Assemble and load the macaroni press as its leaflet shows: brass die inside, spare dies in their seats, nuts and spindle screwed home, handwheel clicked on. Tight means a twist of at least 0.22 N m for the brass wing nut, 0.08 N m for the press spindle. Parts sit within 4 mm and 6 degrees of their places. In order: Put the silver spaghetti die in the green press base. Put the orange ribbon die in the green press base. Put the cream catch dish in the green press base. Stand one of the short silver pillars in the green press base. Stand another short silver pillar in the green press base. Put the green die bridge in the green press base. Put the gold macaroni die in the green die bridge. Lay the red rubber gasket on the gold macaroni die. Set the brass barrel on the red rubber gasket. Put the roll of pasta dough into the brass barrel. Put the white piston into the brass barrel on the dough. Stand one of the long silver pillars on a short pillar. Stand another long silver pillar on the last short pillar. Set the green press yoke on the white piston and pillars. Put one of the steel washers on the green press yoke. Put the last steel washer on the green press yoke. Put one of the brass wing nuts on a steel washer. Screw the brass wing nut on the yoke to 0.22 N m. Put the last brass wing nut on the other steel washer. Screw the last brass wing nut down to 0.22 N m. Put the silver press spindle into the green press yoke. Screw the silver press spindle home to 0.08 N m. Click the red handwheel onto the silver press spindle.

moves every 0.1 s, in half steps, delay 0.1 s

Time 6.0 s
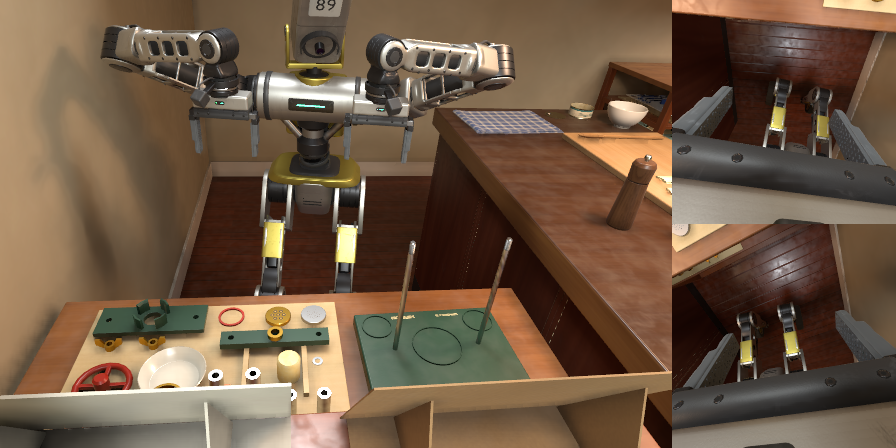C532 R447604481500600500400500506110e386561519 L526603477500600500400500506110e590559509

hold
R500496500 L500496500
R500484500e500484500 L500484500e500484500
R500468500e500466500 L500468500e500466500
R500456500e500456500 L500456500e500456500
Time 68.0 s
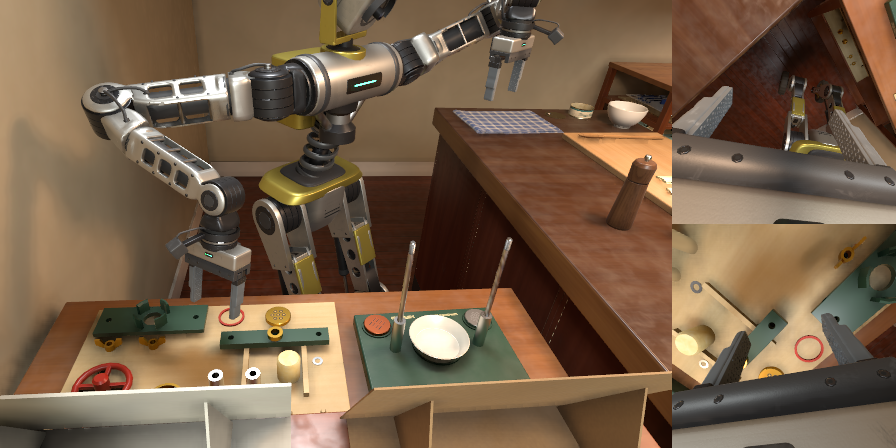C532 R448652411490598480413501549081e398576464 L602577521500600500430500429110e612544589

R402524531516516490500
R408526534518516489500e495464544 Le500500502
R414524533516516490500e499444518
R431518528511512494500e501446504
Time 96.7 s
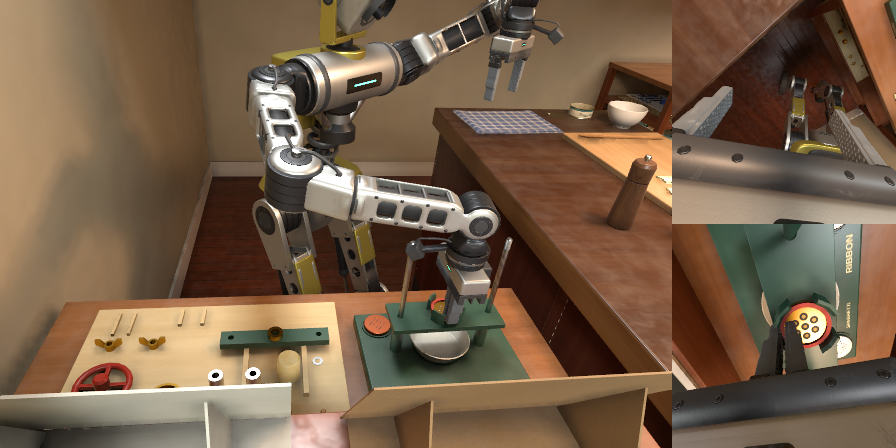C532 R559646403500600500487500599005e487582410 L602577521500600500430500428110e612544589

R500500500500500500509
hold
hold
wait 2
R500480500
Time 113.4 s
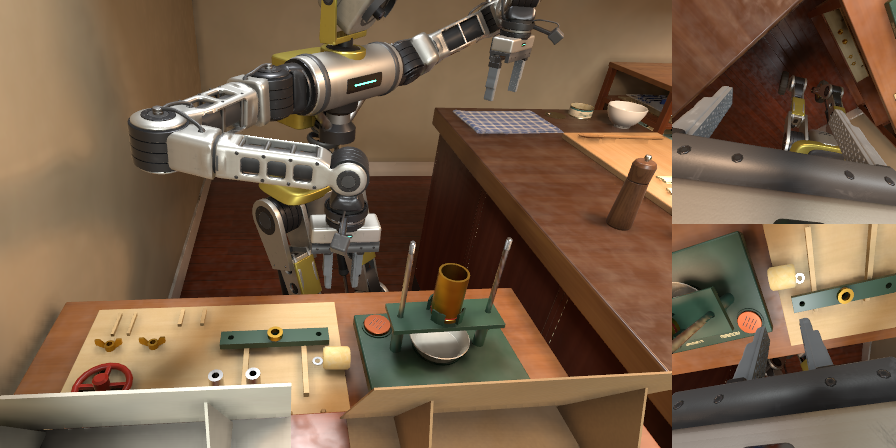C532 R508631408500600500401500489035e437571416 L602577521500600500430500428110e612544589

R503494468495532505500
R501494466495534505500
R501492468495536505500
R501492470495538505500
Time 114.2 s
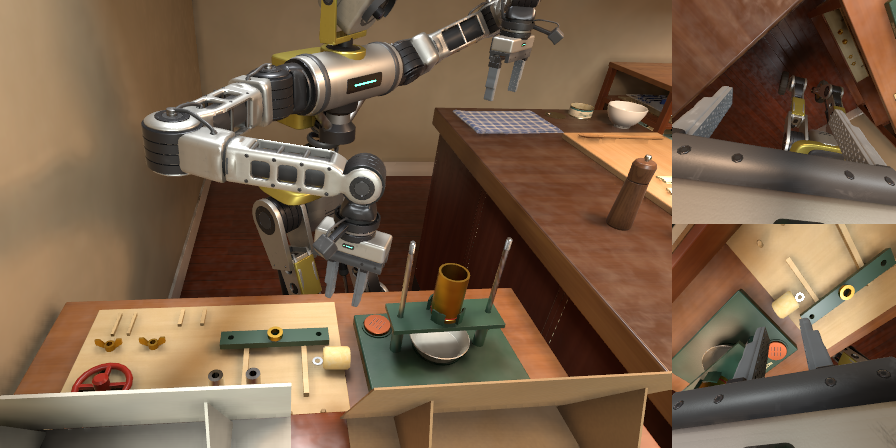C532 R509629394491600496408494539035e443570413 L602577521500600500430500428110e612544589

R504498476497538508500
R501504482497538508507
R502510488499536506500
R503516492499536506506
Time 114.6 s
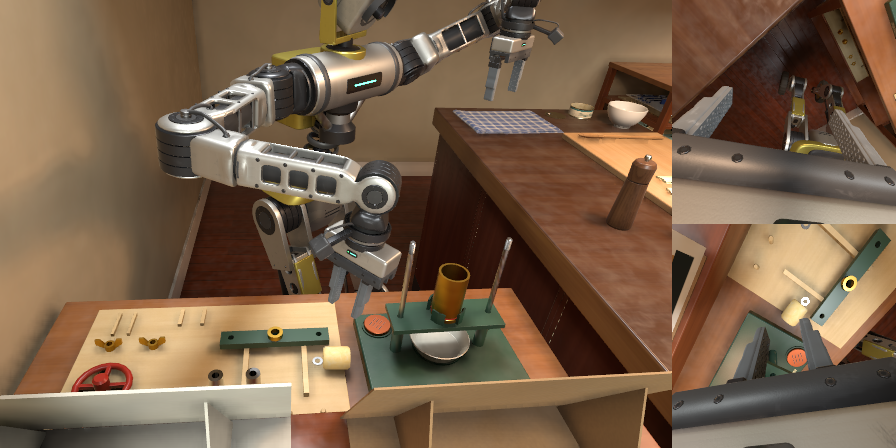C532 R509628389484599498423489563042e449570411 L602577521500600500430500428110e612544589

R504526499501536508500e523500494
R505536507501536508504
R504546513499536506500
R505556519501534506500
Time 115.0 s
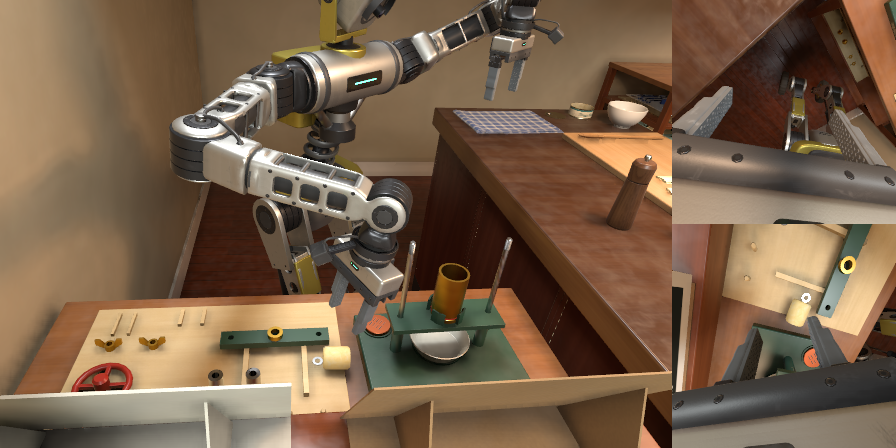C532 R510633388479598503444486582052e454570409 L602577520500600500430500428110e612543589

R505558521501532506500
R505556523503534507500
R506558525503536507500
R506562527503538507500
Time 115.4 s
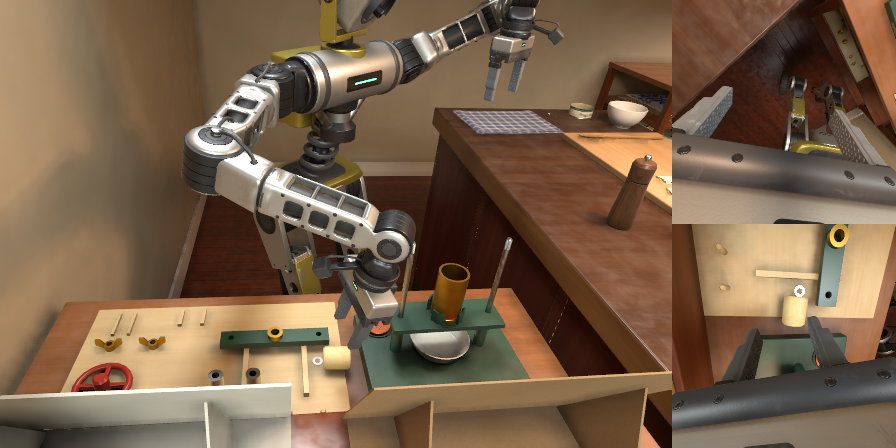C532 R511646393476596510469482593052e458575409 L602577521500600500430500428110e612543589

R506560527503534505500
R505550523501526504500
R504532515500516502500
R501514506500506500500
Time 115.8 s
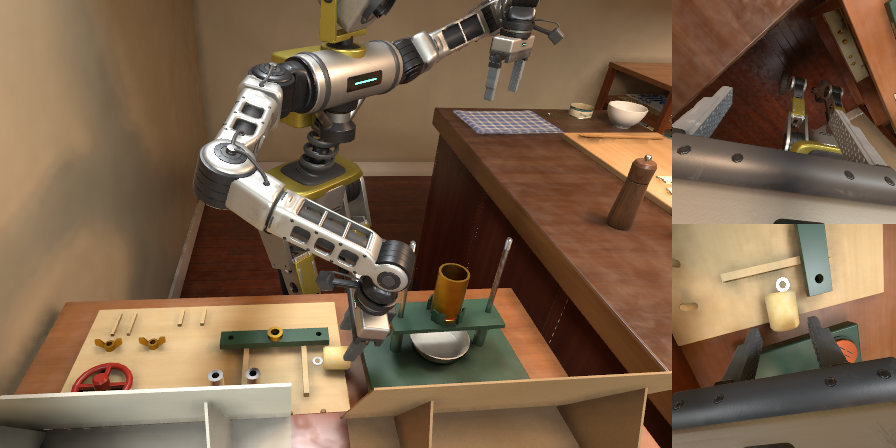C532 R512659398475595518494479598052e462581409 L602577520500600500430500428110e612543589

hold
R500500500
hold
R500508500
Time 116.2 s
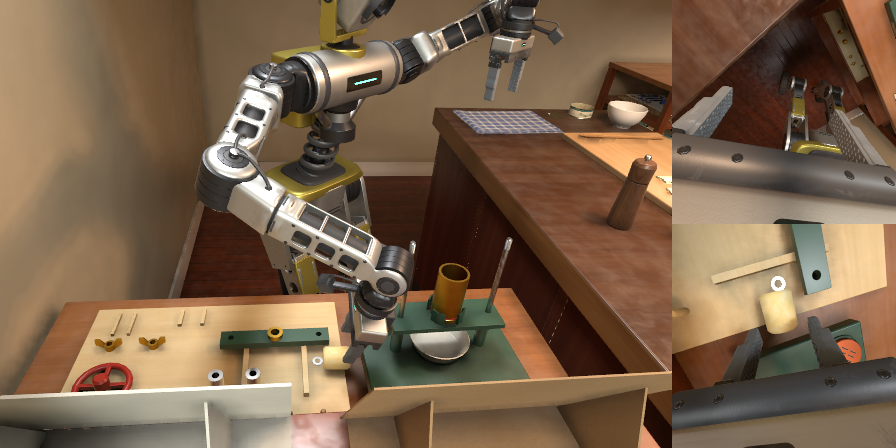C532 R513660399475595519496479598052e462582409 L602577521500600500430500428110e612543589

R500520500
R498530500
R496536501
R495534503500500500500e508508499
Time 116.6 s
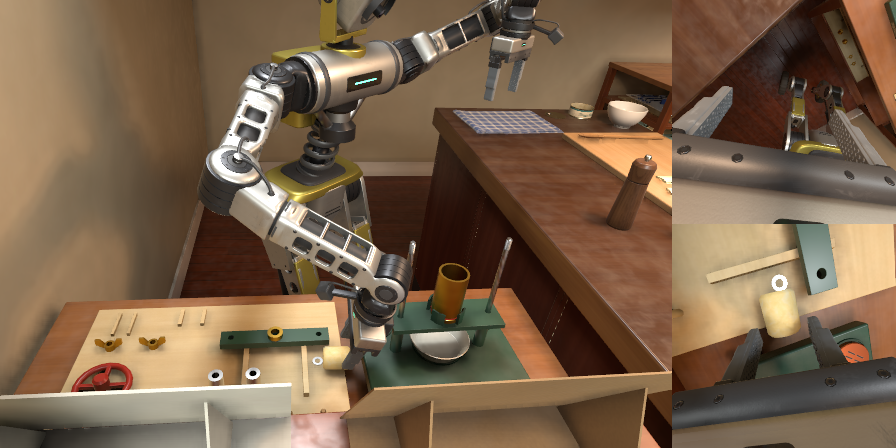C532 R512665399475595519496479598052e463583409 L602577521500600500430500428110e612543589

R495528505
R497518504
R497510504
R498506502
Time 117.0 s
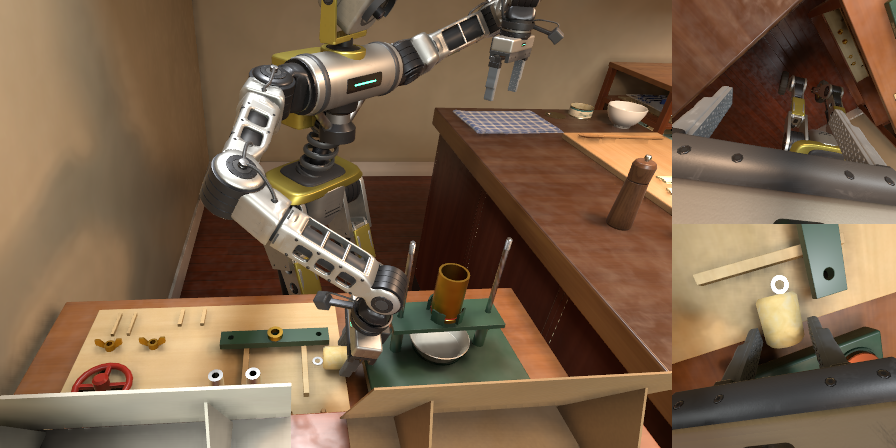C532 R511671400475595519496479598052e464585409 L602577521500600500430500429110e612544589

hold
hold
R500498500500500500483
hold
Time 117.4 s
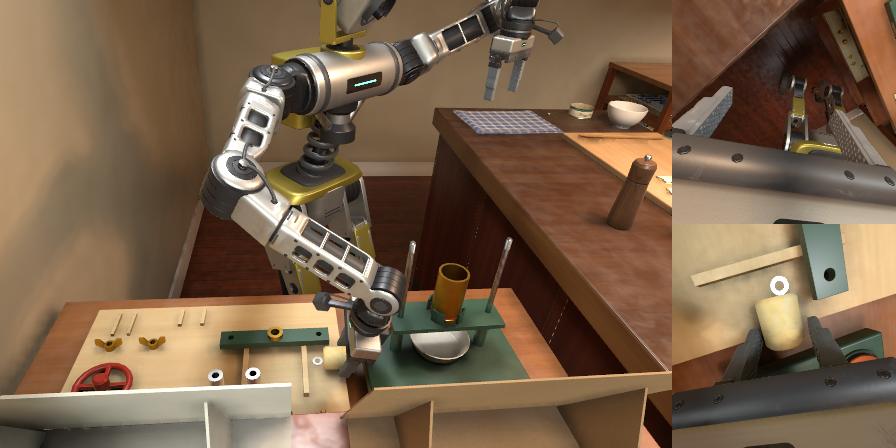C532 R511671400475595519496479598052e464585409 L602577521500600500430500429110e612544589

R500500498
hold
hold
hold
